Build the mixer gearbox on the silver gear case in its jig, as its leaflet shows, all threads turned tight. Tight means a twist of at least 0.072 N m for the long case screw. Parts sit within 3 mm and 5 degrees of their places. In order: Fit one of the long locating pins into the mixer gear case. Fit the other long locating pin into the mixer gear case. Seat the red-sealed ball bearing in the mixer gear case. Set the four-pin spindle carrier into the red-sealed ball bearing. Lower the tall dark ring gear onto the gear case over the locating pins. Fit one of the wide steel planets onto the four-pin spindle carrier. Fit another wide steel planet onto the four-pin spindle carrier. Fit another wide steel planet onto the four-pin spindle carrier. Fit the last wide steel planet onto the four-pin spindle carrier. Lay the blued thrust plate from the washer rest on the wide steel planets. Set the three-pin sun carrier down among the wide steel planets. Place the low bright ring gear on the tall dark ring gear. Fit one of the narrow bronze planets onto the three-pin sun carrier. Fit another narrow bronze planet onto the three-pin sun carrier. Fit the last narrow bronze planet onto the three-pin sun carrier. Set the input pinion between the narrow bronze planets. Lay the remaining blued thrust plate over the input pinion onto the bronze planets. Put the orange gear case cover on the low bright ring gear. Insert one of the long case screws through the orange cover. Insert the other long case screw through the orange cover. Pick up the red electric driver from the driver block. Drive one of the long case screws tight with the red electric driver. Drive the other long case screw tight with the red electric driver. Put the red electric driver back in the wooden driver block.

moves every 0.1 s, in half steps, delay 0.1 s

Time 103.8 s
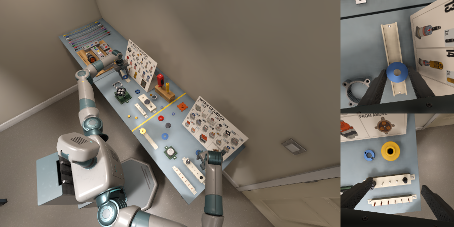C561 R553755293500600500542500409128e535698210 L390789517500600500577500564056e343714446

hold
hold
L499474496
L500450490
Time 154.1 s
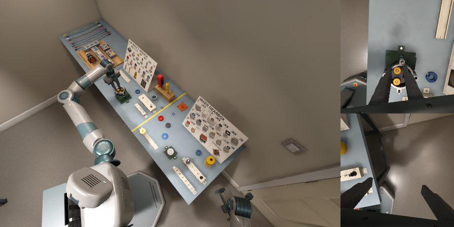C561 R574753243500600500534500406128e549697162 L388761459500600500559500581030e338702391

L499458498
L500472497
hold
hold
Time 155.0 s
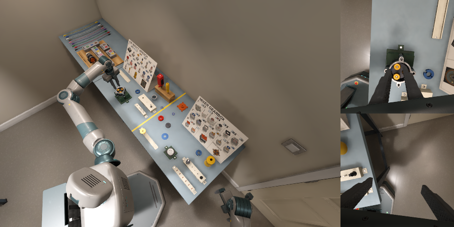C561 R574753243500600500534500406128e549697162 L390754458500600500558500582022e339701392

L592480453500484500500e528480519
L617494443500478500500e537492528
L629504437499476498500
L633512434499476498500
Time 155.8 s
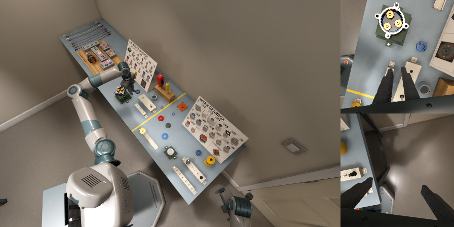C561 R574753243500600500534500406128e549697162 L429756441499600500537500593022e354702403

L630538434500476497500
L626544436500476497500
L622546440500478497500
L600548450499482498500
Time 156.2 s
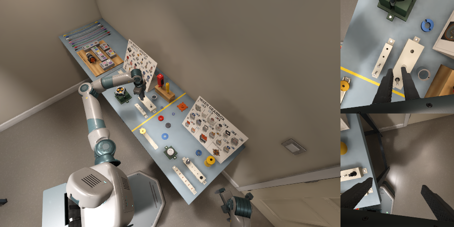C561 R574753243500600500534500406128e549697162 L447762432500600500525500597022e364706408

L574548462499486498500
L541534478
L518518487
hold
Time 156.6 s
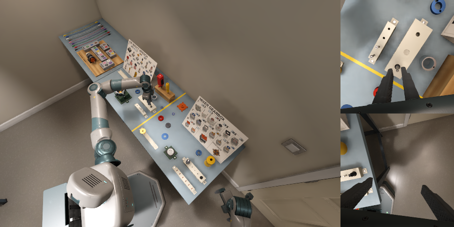C561 R574753243500600500534500406128e549697162 L459770427500600500518500598022e375711413

hold
hold
hold
L499506498
L500518500
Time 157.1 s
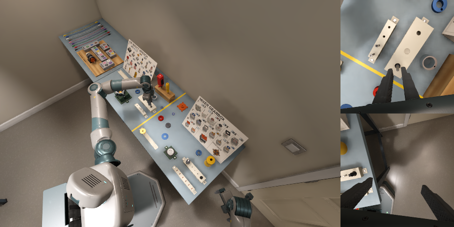C561 R574753243500600500534500406128e548697162 L460770427500600500518500598022e376711413

L500534500
L502544499
L500544497
L499536496
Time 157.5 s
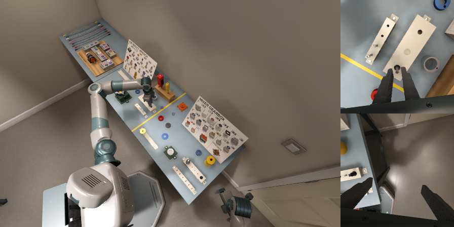C561 R574753243500600500534500406128e548697162 L460777427500600500518500598022e376712413

L498520497
hold
hold
hold
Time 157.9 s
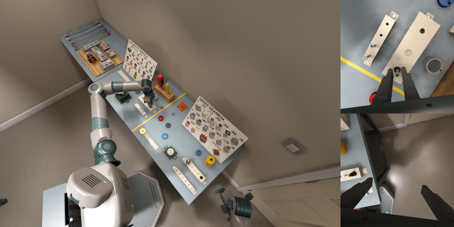C561 R574753243500600500534500406128e549697162 L460780427500600500518500598022e375712413

L499498498500500500478
hold
hold
hold
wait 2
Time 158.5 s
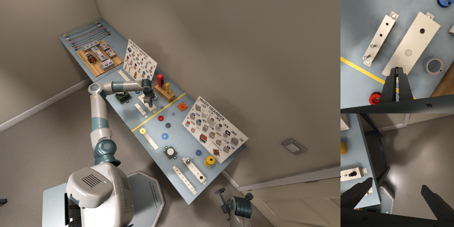C561 R574753243500600500534500406128e549697162 L460780427500600500518500598007e375712413

L499474498
L494450499
L479426508501498502500
L457418516500496500500
L426424531500492500500e450476482
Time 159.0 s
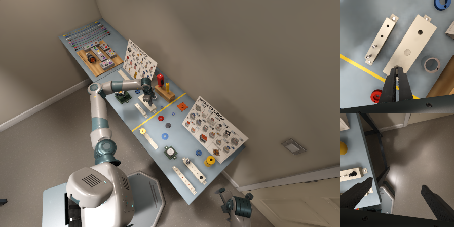C561 R574753243500600500534500406128e549697162 L459774427500600500517500598007e375711413

L401434544500490500500e430468471
L384446551500488500500e420466464
L376452554500488500500e419464460
L375456556501488502500e424470459
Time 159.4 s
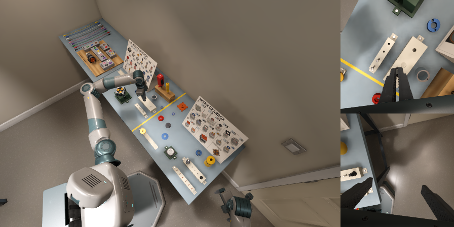C561 R574753243500600500534500406128e548697162 L443762435501600500512500599007e361704406

L373458557501488502500
L373462557501488502500
L370468556501486502500
L369472557501486502500
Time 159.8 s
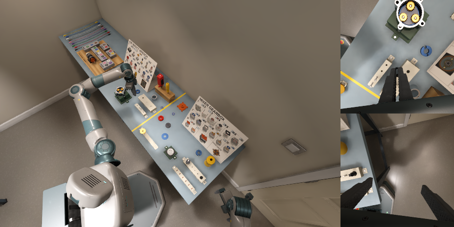C561 R574753243500600500534500406128e549697162 L423756444500600500505500600007e349700399

L370476559500486500500
L376486554500488500500e459488468
L389498548501490502500e466498473
L415518536503492500500e478500484
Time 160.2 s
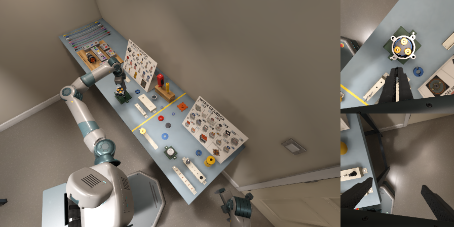C561 R574753243500600500534500406128e549697162 L405753452501600499498501600007e343697395

L443532524e483504487
L469528512
L488516504
hold
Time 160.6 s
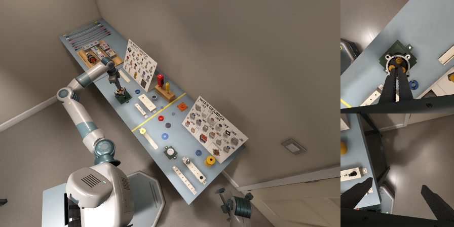C561 R574753243500600500534500406128e549697162 L394757457500600500495500600007e340697392

hold
hold
L499502498500496500500
L499506498500492500500
L499508498500496500500
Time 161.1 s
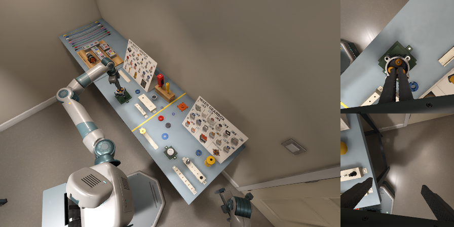C561 R574753243500600500534500406128e549697162 L393758458500600500494500600007e340698392

L499510498500504500500
L499510496500508500500
L499512496500510500500
L498512497500504500500
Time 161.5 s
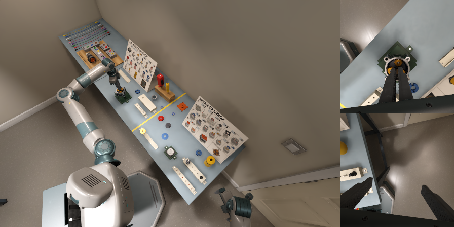C561 R574753243500600500534500406128e549697162 L393760458500600500494500600007e340698392

L499510498500498500500
L499506498500494500500
hold
hold
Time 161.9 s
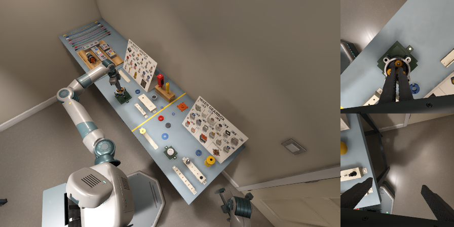C561 R574753243500600500534500406128e549697162 L393762458500600500495500600007e340698392

hold
L498498497500500500510
hold
hold
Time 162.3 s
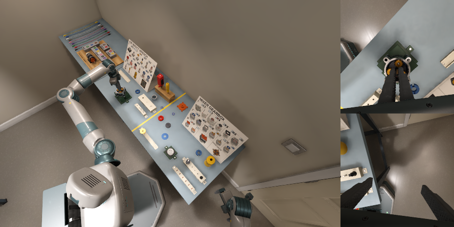C561 R574753243500600500534500406128e549697162 L393762458500600500494500600017e340698392

hold
L499492498
L499472498
L502450496
L509432489
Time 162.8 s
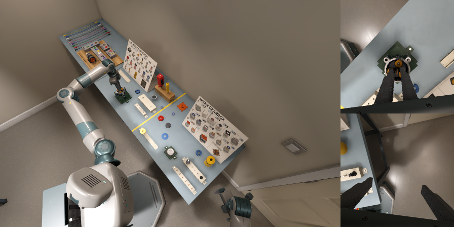C561 R574753243500600500534500406128e549697162 L393761458500600500494500600017e340698392

L520430476500496500500
L542448452500492500500e504496502
L564474432500488500483e505500504
L581496414500484500500e506502505
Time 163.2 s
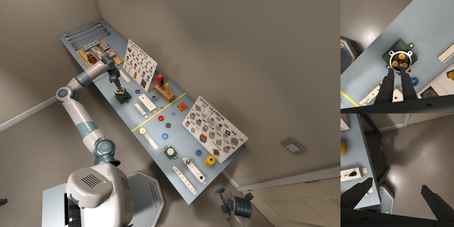C561 R574753243500600500534500406128e549697162 L399751452500600500491500600014e340696392

L590508403500482500500e509506509
L594516398500480500500
L597520396499482498500
L597522396499482498500
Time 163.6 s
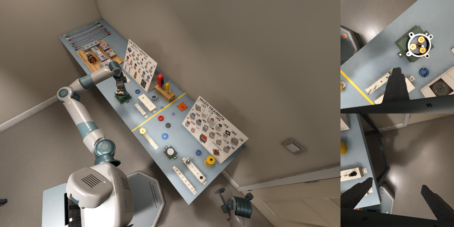C561 R574753243500600500534500406128e549697162 L414753437499600501480499598000e342696393

L597524396499482498500
L597524396499480498500
L597526396499480498500e559526544
L597526396499480498500
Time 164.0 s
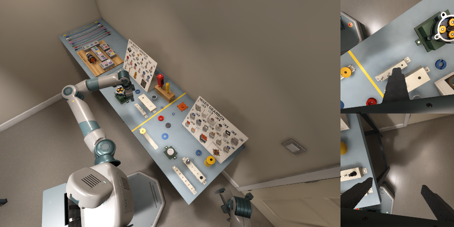C561 R574753243500600500534500406128e549697162 L428756423499600501471499596000e346697397

L597526396499482498500
L597524396499482498500
L598524397499482498500
L598526397499480498500
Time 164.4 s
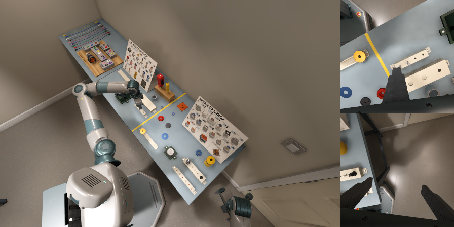C561 R574753243500600500534500406128e549697162 L444761407500600501462499592000e358702405

L598526397499480498500
L596526397499480498500
L596524397499482498500
L596524397500482500500
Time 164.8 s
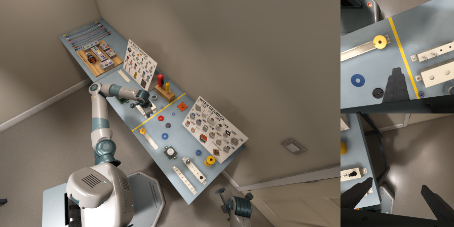C561 R574753243500600500534500406128e549697162 L462766389500600500451500587000e383714415

L597526396500482500500e667570520
L598530397500480500500
L595536399499480498500
L585556409499482498500
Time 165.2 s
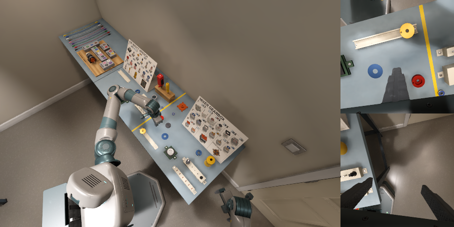C561 R574753243500600500534500406128e549697162 L476770375500600500443499582000e403723417

L572574421499486498500
L553582440500490500500
L535574460
L518548477499496498500
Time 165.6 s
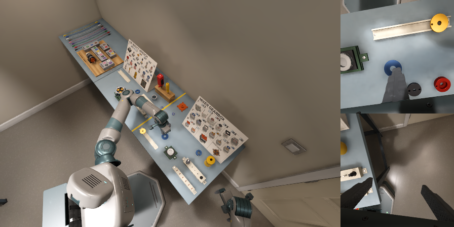C561 R574753243500600500534500406128e548696162 L489783362499600500436499577000e425735414

L506524488
hold
hold
hold
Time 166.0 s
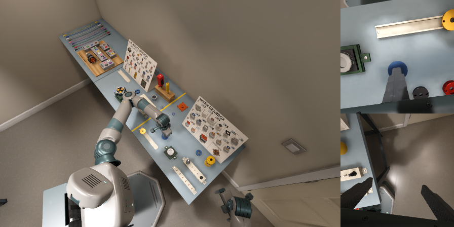C561 R574753243500600500534500406128e548696162 L490786361500600500436500577000e426737414

hold
hold
hold
L498500501
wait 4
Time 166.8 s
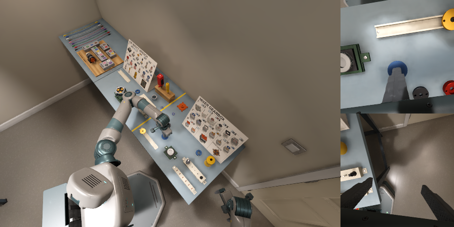C561 R574753243500600500534500406128e548697162 L490787361500600500436500577000e426737414

L504502502
L509506509
L515512514
L516518516
L514518512
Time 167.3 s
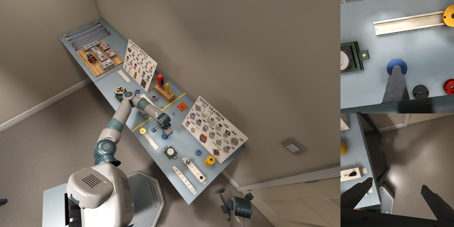C561 R574753243500600500534500406128e548697162 L492789363500600500436500577000e426738414

L506514505
hold
L498502501
L489502513
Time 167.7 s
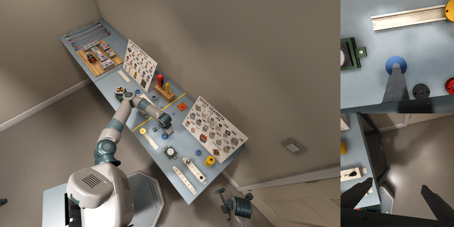C561 R574753243500600500534500406128e548696162 L493790364500600500436500577000e425738414

L477502526
L459502549
L442502566
L428502579
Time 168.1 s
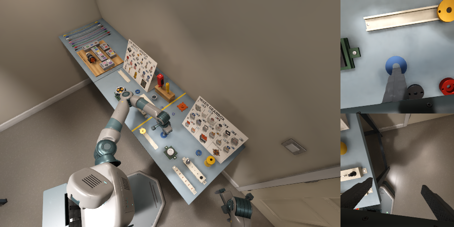C561 R574753243500600500534500406128e548697162 L488790370500600500436501577000e417735415

L420502580
L409502573501500502500
L402502566
L395502556
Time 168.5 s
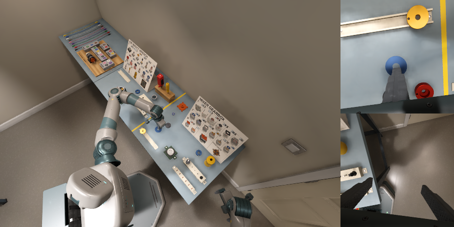C561 R574753243500600500534500406128e548697162 L477790381500600500436501577000e402729417

L391502551
L389502548
L388502546
L389502548e386412461
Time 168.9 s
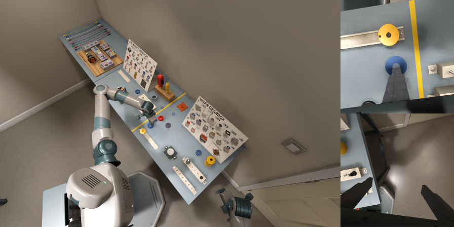C561 R574753243500600500534500406128e549697162 L460790389500600500436500577000e382717415

L389502548
L391500551
L393500553
L393500553
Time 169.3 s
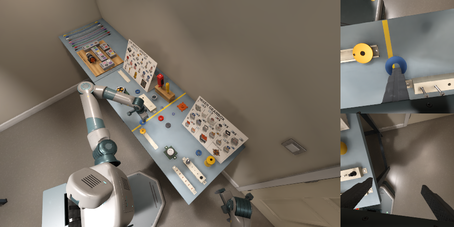C561 R574753243500600500534500406128e549697162 L441790398500600500436500577000e360699405

L391502551
L389502548
L391500547
L389500545e436452438
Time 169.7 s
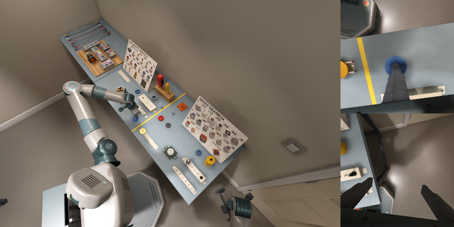C561 R574753243500600500534500406128e549697162 L427790405500600500436500577000e350690398

L391502547
L394502542
L401502537
L415502522
